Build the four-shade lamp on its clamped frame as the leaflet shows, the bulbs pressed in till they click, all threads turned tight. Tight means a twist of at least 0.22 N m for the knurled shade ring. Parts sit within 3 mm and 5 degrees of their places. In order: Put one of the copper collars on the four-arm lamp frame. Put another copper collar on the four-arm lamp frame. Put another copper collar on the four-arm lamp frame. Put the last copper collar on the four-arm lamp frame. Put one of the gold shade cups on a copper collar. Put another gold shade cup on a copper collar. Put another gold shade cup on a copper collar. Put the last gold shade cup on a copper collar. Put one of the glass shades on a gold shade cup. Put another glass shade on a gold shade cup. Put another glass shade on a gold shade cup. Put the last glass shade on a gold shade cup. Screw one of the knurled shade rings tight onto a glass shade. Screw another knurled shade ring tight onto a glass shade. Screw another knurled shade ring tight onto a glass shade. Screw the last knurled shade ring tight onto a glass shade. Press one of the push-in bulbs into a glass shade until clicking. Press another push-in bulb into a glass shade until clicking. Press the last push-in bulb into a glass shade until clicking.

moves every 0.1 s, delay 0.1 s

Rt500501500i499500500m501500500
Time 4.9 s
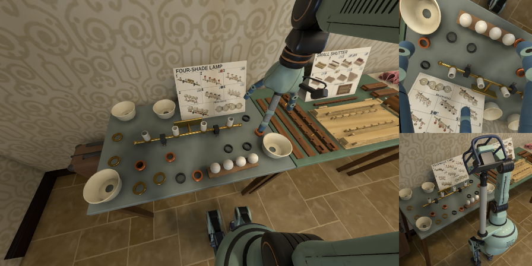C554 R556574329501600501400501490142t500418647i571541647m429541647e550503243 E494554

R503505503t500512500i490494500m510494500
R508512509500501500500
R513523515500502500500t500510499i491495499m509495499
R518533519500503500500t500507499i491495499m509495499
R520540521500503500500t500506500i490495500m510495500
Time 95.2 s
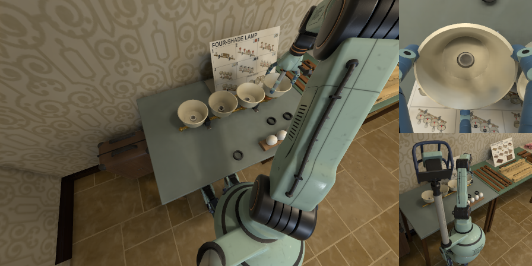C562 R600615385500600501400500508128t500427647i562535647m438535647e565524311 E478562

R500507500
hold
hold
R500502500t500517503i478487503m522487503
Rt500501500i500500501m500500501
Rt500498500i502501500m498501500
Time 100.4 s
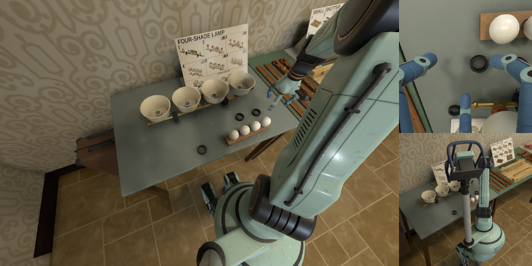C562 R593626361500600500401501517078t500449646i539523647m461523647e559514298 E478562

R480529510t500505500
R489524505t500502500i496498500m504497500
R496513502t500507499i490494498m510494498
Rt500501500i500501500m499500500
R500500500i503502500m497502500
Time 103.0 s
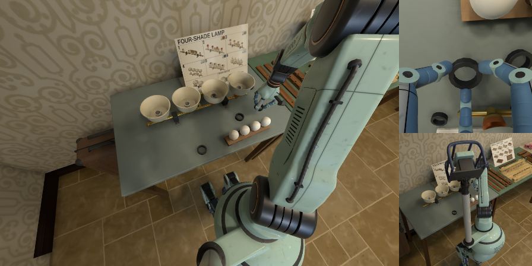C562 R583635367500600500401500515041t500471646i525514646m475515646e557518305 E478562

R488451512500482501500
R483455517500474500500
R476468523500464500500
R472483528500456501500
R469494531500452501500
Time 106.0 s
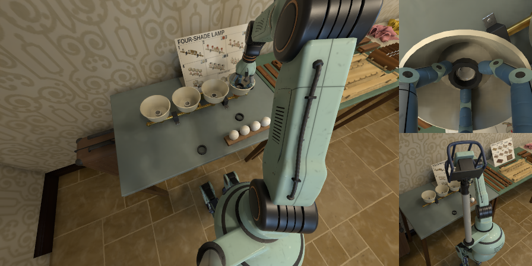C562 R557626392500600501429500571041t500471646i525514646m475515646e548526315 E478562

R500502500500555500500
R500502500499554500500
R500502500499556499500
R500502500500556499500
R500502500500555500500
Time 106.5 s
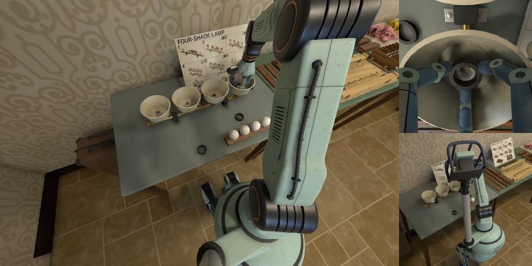C562 R557626392501600500525500597041t500471646i525514645m475515646e548526315 E478562

R500502500500555500500
R500502500499555500500
R500502500499556500500
R500502500500555499500
R500502500500555499500
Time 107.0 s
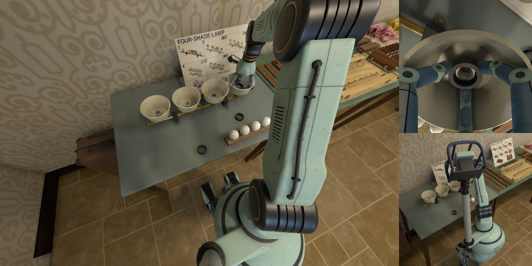C562 R557627392500600499597500526041t500471646i525514645m475515646e549526315 E478562

R500502500499554500500
R500502500499555500500
R500502500500556500500
R500502500500555499500
R500502500499555499500
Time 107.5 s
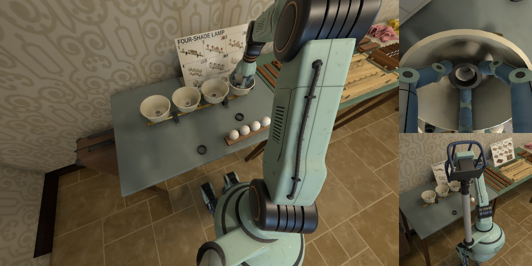C562 R557627392499600500571501430041t500471646i525514645m475515646e549526315 E478562

R500502500499551500500
R500502500500532500500
R500502500500511500500
hold
hold
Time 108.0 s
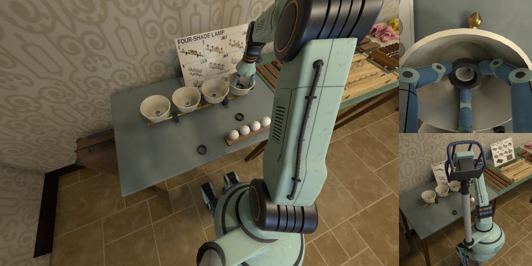C562 R557627392500600501509501400041t500471646i525514645m475515646e549526315 E478562

R500500500t500510497i487494496m512492495
R500497501499498500500t500503499i496498499m504497499
R500494501499488500500t500499500i501500500m499501500
R500491500500476500500t500498500i502501500m498501500
R500492500501462501500
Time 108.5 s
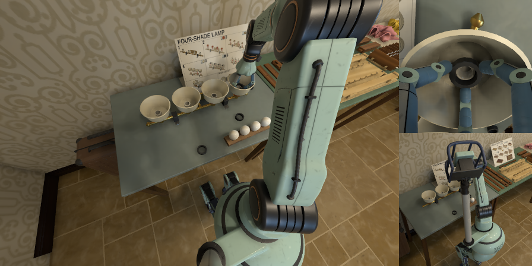C562 R557625392500600500522500402045t500470646i526516646m473515647e549526314 E478562

R500497500500451501500m499501500
R500500500500445500500t500498500i502501500m499501500
R500500500500444500500m498501500
R500500500500445501500
R500500500500445501500
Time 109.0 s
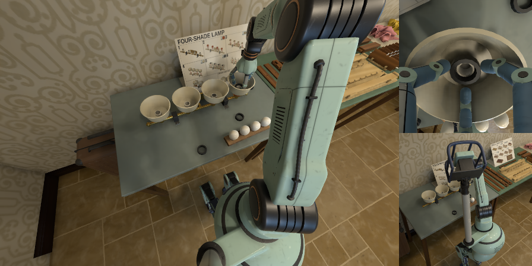C562 R557624392500600499592500461049t500467646i528516646m472516646e549525314 E478562

R500500500500444501500
R500500500500444501500
R500500500501444500500
R500500500501444500500
R500500500500444501500
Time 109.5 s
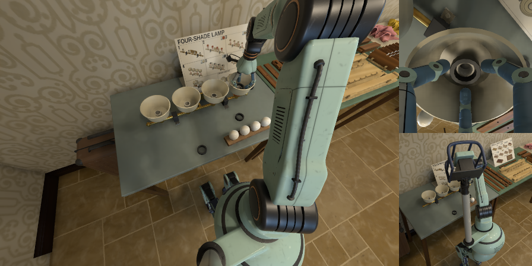C562 R557624392501600500578500562050t500467646i528516646m471517646e548525314 E478562

R500500500500446501500
R500500500500446500500
R500500500500444500500
R500500500500444500500
R500500500500445500500
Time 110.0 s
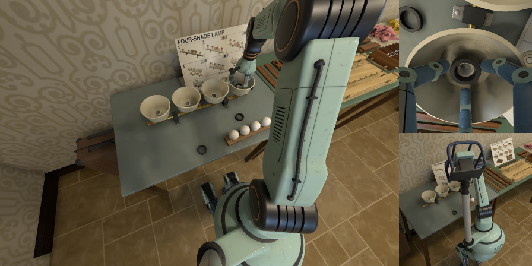C562 R557624392501600500484500599050t500467646i528516646m471517646e548525314 E478562

R500500500500445501500
R500501500500445501500
R500502500500445500500
R500503500500446500500
R500504500500457500500
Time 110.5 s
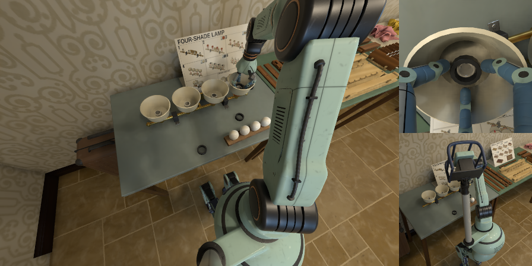C562 R557624392500600500407500536050t500467646i528516646m471517646e548525314 E478562

R500505500500469500500
R499504500500484500500
R500502500500495500500
R500501500i501501501
Rt500499501m499501501
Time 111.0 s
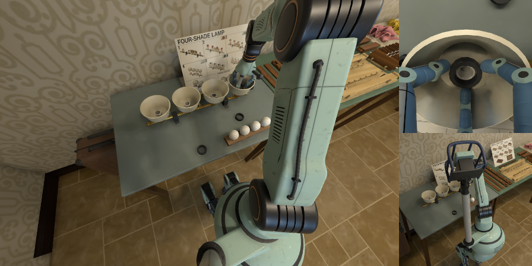C562 R557626392500600500400500497049t500467646i528516646m472516646e548526314 E478562

Rt500504501i497498501m503498501
Ri496497500
Rt500506500i495497500m505497500
Rt500501500i499499500m505497500
Rt500505498i495497498m505497498
Rt500510496i488493495m512493495
Rt500513495i485491493m515492493
Rt500514495i483490493m516491493
R500500500500504500500t500515495i482489492m518490492
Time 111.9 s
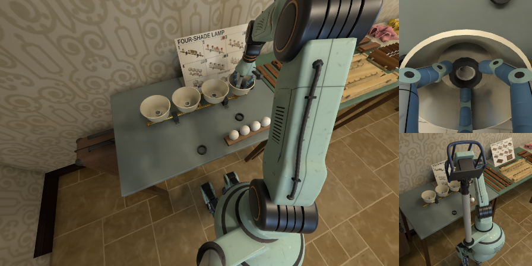C562 R557626392500600500400500498041t500471647i525515646m475514647e548526314 E478562

R500500500500523500500t500516494i480488491m519489491
R500500500500544500500i480489491
R500500500500554500500m519488491
R500500500500555500500
R500500500500555499500
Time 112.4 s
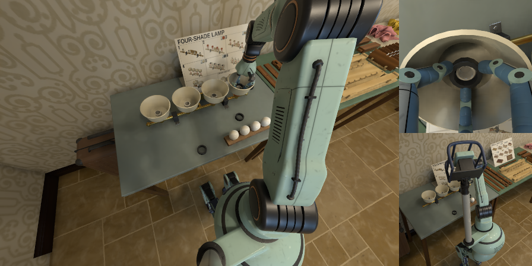C562 R557626392500600500414500551040t500472646i525514646m476514647e548526315 E478562

R500500500500556499500
R500500500500556500500
R500500500500555500500
R500500500500555500500
R500500500500556499500
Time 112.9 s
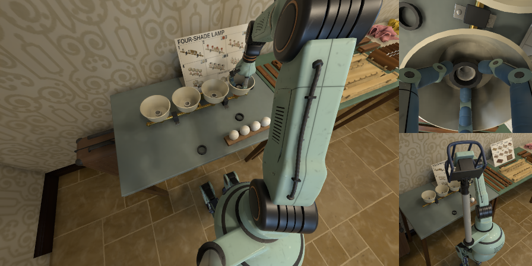C562 R557626392501600500501500600040t500472646i525514646m476514647e548526315 E478562

R500500500499556499500
R500500500499556500500
R500500500500556500500
R500500500500554499500
R500500500500554499500
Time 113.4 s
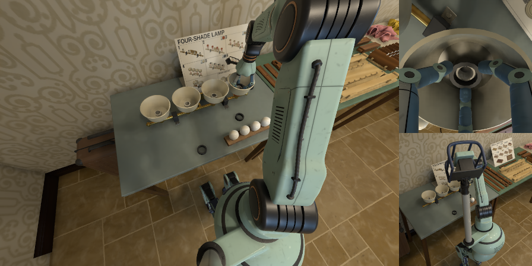C562 R557627392500600499588500547040t500472646i525514646m476514647e549526315 E478562

R500500500500556500500
R500500500500555500500
R500500500499556499500
R500500500499555499500
R500500500500556500500
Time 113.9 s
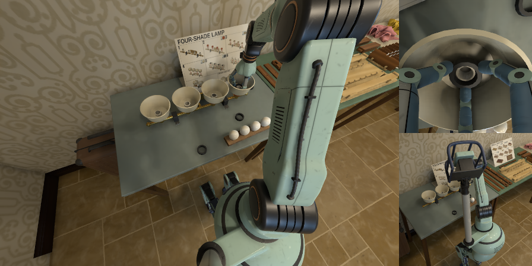C562 R557627392500600500585500447040t500472646i525514646m476514647e549526315 E478562

R500500500500555500500
R500500500499551500500
R500500500499532500500
hold
R500500500500502500500
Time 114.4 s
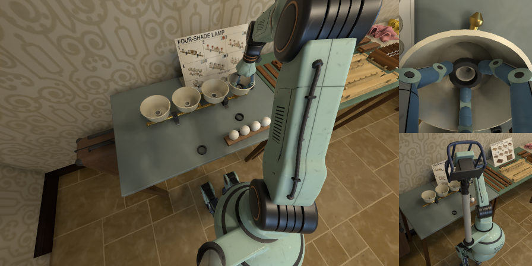C562 R557627392499600500510500401040t500472646i525514646m476514647e549526315 E478562

hold
hold
R500498500t500512496i485492494m514491494
R500495500500498500500t500504499i495497499m505497499
R500493500500488500500t500499500i501500500m499501500
R500492500500476500500t500497500i503501500m498502500
